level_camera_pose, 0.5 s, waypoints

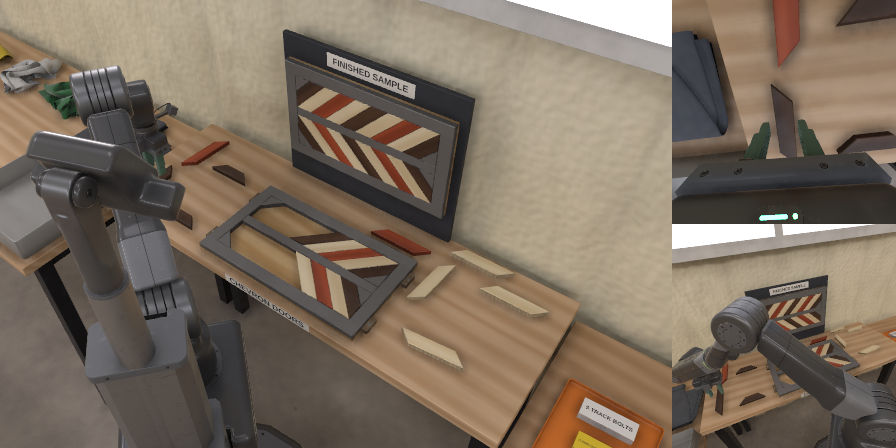R -503 1073 1312, 0 100 0, 77 0 -63, 39. Base. Camera 1124, -1 70 71, 100 1 0
R374768578500600500577500437039 B500500500

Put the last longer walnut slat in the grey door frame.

R375776577500600500578500438039
